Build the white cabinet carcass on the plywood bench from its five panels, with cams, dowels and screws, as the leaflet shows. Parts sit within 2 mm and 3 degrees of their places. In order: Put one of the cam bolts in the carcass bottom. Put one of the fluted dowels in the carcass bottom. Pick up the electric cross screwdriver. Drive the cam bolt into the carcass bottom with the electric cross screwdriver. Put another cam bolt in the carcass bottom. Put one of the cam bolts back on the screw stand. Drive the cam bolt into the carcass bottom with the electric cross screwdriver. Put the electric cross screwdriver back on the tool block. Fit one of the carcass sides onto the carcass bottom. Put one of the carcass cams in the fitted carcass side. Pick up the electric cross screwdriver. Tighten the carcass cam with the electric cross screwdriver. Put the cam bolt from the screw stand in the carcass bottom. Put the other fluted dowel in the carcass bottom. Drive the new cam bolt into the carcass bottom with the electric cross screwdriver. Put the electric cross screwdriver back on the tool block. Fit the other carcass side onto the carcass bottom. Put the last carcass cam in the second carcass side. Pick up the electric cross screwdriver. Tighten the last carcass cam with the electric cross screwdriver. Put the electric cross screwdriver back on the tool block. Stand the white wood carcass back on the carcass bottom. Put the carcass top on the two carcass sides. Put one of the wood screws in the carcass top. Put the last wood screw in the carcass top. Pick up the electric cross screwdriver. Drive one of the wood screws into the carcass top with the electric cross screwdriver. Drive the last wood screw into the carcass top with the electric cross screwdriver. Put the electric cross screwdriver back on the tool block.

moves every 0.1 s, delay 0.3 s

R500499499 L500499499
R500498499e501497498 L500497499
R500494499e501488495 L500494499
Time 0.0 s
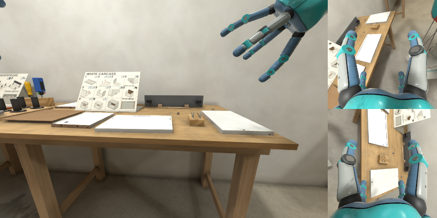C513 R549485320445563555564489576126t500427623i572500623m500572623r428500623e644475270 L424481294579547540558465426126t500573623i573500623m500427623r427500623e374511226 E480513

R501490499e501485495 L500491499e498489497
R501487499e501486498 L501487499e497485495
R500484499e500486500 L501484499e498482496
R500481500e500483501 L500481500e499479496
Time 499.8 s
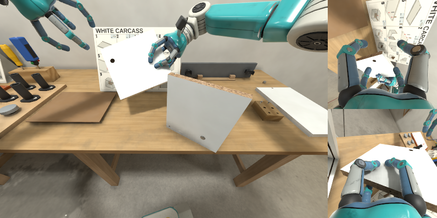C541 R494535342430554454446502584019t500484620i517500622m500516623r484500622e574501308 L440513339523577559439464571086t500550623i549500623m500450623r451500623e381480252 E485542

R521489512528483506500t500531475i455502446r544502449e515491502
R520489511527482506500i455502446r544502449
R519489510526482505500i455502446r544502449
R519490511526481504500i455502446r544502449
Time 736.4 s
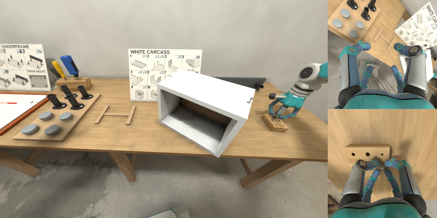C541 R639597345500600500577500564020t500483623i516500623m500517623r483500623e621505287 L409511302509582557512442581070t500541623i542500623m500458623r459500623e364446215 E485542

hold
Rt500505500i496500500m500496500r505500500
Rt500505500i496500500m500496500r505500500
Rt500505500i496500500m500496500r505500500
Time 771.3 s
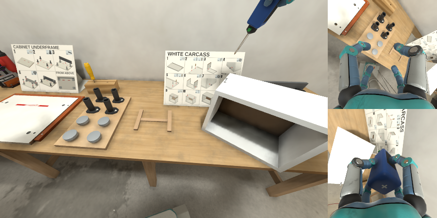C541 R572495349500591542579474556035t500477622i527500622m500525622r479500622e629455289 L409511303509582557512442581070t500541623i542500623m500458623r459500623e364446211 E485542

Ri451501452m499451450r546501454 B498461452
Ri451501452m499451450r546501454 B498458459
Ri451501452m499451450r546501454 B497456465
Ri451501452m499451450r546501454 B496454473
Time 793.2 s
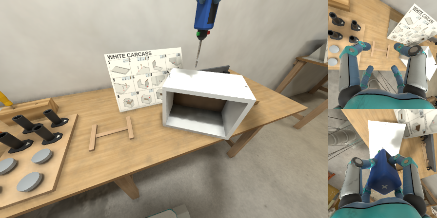C541 R526495346500600500581500558034t500477621i527500622m500525622r479500621e591459312 L409510302509582557512442581070t500541623i542500623m500458623r459500623e364446215 E485542

R485505503
R495502500
hold
hold
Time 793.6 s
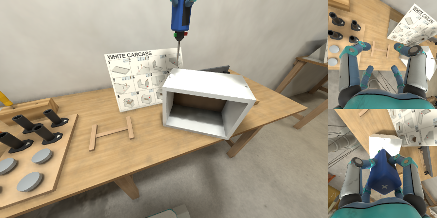C541 R512497349500600500581500558034t500477621i527500622m500525622r479500621e575459315 L409511302509582557512442581070t500541623i542500623m500458623r459500623e364446215 E485542

hold
R495500500
R491503502501500501500
R490506502
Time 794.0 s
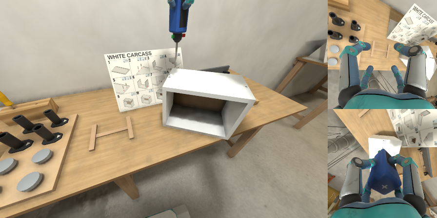C541 R511498350500600500581500558034t500477621i527500622m500525622r479500621e573460315 L409511302509582557512442581070t500541623i542500623m500458623r459500623e364446215 E485542

R492507502501500501500
R495506500
R499504499
hold
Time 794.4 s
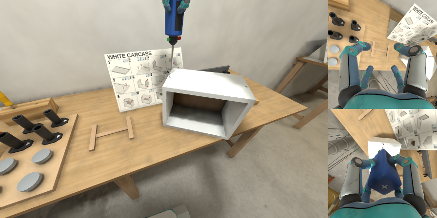C541 R507500351499600501581500558034t500477621i527500622m500525622r479500621e571461315 L409511302509582557512442581070t500541623i542500623m500458623r459500623e364446215 E485542

hold
hold
hold
R500500499
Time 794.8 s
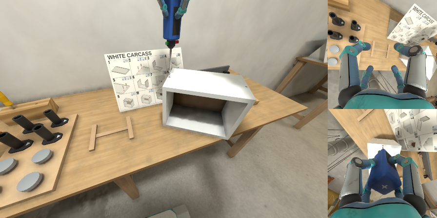C541 R507503351498600501581501558034t500477621i527500622m500525622r479500621e570463315 L409511302509582557512442581070t500541623i542500623m500458623r459500623e364446215 E485542

R500502498
R500502498
R501501499
R501501499
R501502499
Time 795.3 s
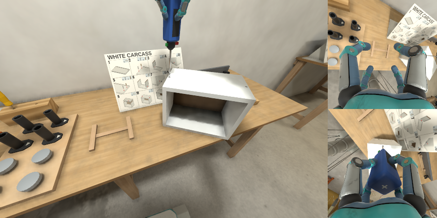C541 R506504351498600501581501558034t500477621i527500622m500525622r479500621e570463315 L409511302509582557512442581070t500541623i542500623m500458623r459500623e364446215 E485542

R500502499
hold
R500503499
R501502499
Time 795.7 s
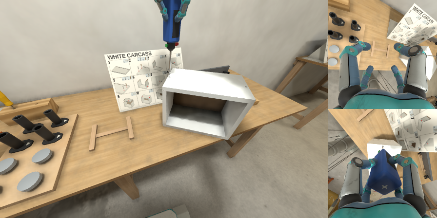C541 R506504351498600502581501558034t500477621i527500622m500525622r479500621e570464315 L409510302509582557512442581070t500541623i542500623m500458623r459500623e364446215 E485542

R501503499
R501504499
hold
hold
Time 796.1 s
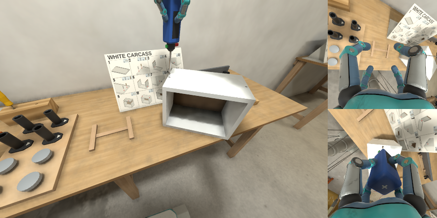C541 R506505351498600502581501558034t500477621i527500622m500525622r479500621e570464315 L409511302509582557512442581070t500541623i542500623m500458623r459500623e364446215 E485542

R501504500
hold
hold
hold
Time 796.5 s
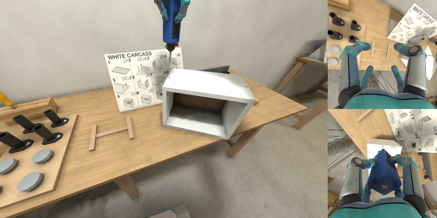C541 R506505351498600502581501558034t500477621i527500622m500525622r479500621e570464315 L409511302509582557512442581070t500541623i542500623m500458623r459500623e364446215 E485542

hold
hold
R501505499
R500507499
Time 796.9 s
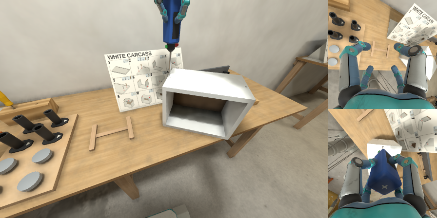C541 R506505351498600502581501558034t500477621i527500622m500525622r479500621e570464315 L409511302509582557512442581070t500541623i542500623m500458623r459500623e364446215 E485542

R501509500
R501511500
R501512500e502504500
R501512500e501505500
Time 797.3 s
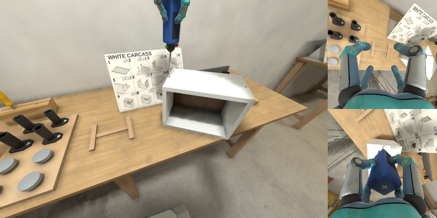C541 R506505351498600502581501558034t500477621i527500622m500525622r479500621e570464315 L409510302509582557512442581070t500541623i542500623m500458623r459500623e364446215 E485542

Re501506500
R502512501
R501512501
R501512501
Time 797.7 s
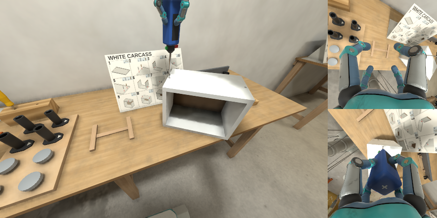C541 R506506351498600503581500559034t500477621i527500622m500525622r479500621e570464316 L409511302509582557512442581070t500541623i542500623m500458623r459500623e364446216 E485542

hold
R501512500
hold
hold
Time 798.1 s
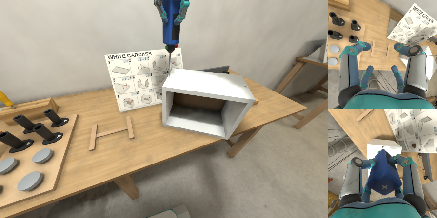C541 R506506351498600502581500559034t500477621i527500622m500525622r479500621e570464316 L409510302509582557512442581070t500541623i542500623m500458623r459500623e364446216 E485542

R502511501
hold
hold
hold
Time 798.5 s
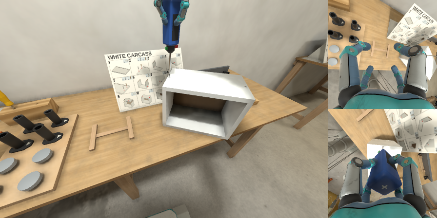C541 R506506351498600502581500559034t500477621i527500622m500525622r479500621e570464316 L409510302509582557512442581070t500541623i542500623m500458623r459500623e364446215 E485542

hold
hold
hold
R501511500
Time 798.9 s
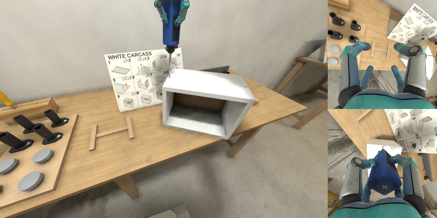C541 R506507351498600502581500559034t500477621i527500622m500525622r479500621e570464316 L409510302509582557512442581070t500541623i542500623m500458623r459500623e364446215 E485542

R501512500
R501513500
hold
hold
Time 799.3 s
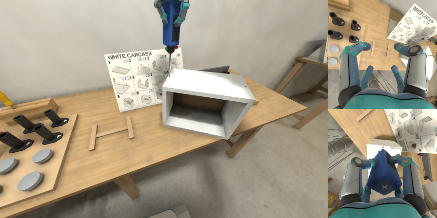C541 R506507351498600502581500559034t500477621i527500622m500525622r479500621e570465316 L409510302509582557512442581070t500541623i542500623m500458623r459500623e364446215 E485542

hold
R501513501
hold
hold
